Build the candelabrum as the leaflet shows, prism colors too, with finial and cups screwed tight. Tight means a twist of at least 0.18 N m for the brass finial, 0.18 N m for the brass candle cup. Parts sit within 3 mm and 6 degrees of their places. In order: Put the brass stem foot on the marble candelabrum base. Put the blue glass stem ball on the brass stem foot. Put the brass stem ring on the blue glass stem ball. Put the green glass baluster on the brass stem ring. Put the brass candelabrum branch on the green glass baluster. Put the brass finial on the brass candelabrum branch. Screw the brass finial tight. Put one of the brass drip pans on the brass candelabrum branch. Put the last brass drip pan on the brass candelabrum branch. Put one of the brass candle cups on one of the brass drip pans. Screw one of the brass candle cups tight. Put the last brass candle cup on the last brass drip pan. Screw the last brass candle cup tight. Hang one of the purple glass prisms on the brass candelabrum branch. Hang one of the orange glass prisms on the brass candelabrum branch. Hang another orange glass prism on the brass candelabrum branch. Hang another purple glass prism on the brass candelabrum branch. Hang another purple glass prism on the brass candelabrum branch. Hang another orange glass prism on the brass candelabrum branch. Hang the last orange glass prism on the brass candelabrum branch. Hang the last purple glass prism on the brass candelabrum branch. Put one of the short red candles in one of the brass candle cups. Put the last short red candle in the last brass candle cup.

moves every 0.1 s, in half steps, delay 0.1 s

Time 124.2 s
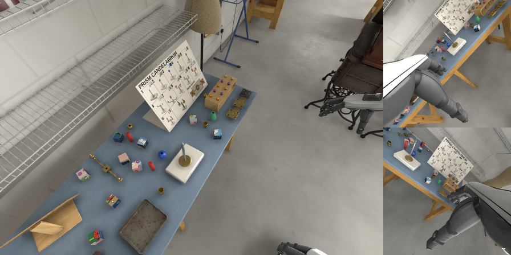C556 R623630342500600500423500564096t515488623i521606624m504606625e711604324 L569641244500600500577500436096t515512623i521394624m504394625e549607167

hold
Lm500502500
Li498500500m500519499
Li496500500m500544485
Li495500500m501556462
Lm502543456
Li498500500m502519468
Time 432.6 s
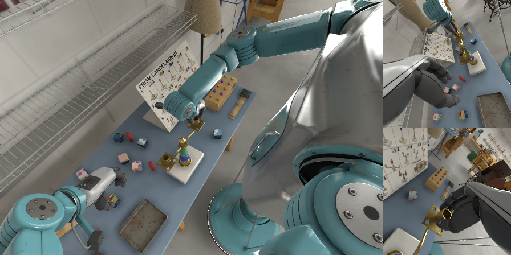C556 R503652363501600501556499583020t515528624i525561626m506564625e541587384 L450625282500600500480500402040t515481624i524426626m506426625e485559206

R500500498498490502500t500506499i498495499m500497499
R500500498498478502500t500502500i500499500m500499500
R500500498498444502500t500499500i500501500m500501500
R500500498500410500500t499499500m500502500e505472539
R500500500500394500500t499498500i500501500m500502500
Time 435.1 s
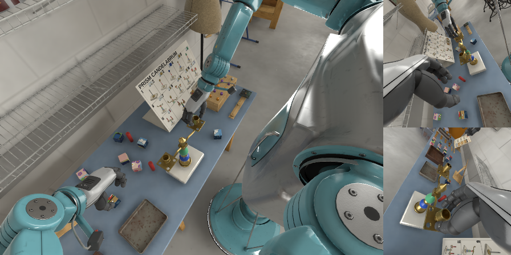C556 R503652362500600500421500439036t515521625i524572626m506572625e555552415 L450625282500600500480500402040t515481624i524426626m506426625e485559206

hold
Ri500493500m500495500
Rt500505500i500493500m500495500
Rt499500500i500493500m500495500
Ri500498499m500495500
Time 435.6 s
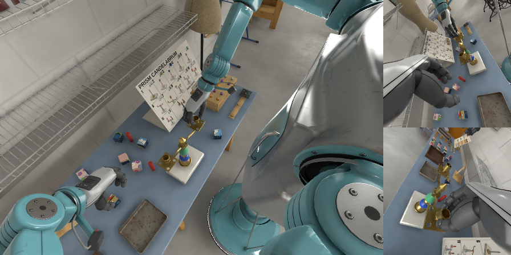C556 R503652363500600500421500439022t515527625i524564626m506565626e555552415 L450625282500600500480500402040t515481624i524426626m506426625e485559206

Rt500502499i499495498m500499499
Rt501508498i499494498m500499499
Rt501512497i499493498m500497498
Rt501513497i499492498m500495498
R500500498500524500500
R500502498502566500500e541572531
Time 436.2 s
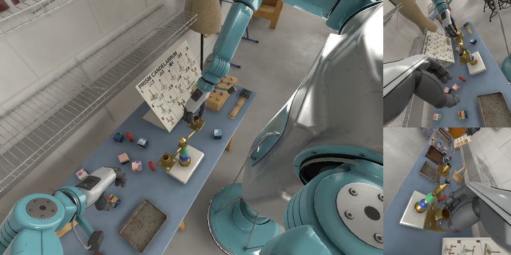C556 R503652362500600500420500440020t515528624i525562626m506563625e555552415 L450625282500600500480500402040t515481624i524426626m506426625e485559206

R500500500500598500500
R500500502500610502500t503512497i498493498e514590498
R500500502500612502500
R500500500502610500500e465566454
R500500500502610500500
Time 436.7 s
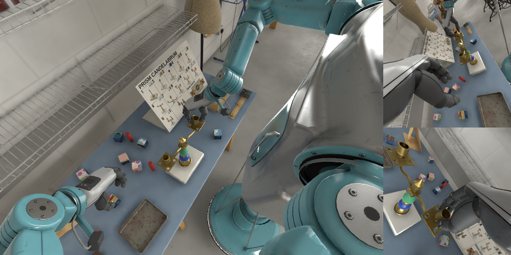C556 R503652363500600500403501524020t514528624i525562626m506563625e560572417 L450625282500600500480500402040t515481624i524426626m506426625e485559206

R498500500502610500500e453556431
R498500500502612500500
R500500500502610500500e464552425
R500500500502610500500t504513497
R500500500502610500500e467526430
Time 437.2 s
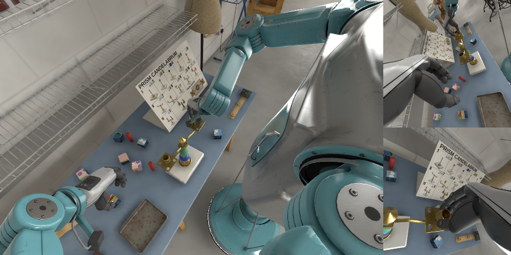C556 R503652363500600500468500595020t514527624i524561626m506563625e550587400 L450625282500600500480500402040t515481624i524426626m506426625e485559206

R500500498500610500500e457490440
R498500498502610500500e458472450
R498500498502586500500e471478465
R498498500500544500500
hold
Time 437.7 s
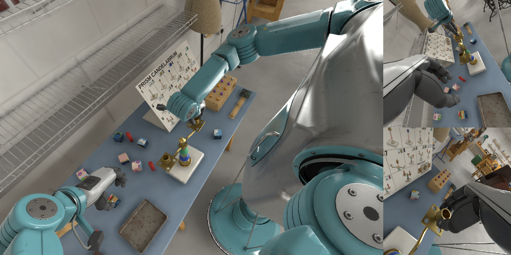C556 R503652363501600501552499585020t515528624i525562626m506563625e542587386 L450625282500600500480500402040t515481624i524426626m506426625e485559206

R498500500
Rt504510498m500496499
Rt503507499i499495499m500498499
R498500500500494500500t501502500i500498500m500499500
R498500500500482500500t500499500i500501500m500500499
R498500500500450502500t500499500m500501500
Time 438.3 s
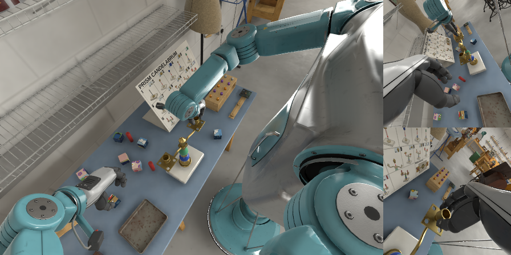C556 R503652363501600500551499586021t515527625i525563627m506564625e541587385 L450625282500600500480500402040t515481624i524426626m506426625e485559206

R498500500500418502500t500498500i500501500m500502500
R500500500500402500500t500497500i500502500m500502500e508464546
R502500500500400498500t500494500i500507500m500505500
R502500500500400498500i499509499m500506500e514454551
R500500500500400500500t500498500i499507499
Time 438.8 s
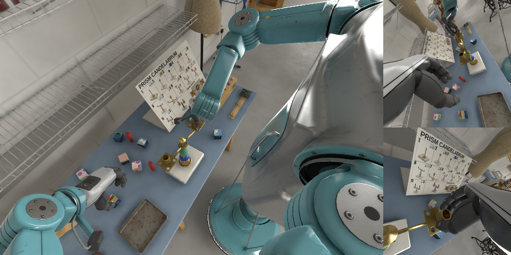C556 R503652363500600501477499597030t515523625i525567626m506568625e543580394 L450625282500600500480500402040t515481624i524426626m506426625e485559206

R500500500498400500500i499503499e525450557
R502500500498400500500
R502500500498400500500e535448555
R500500500500400500500
R500500502500400500500e550466553
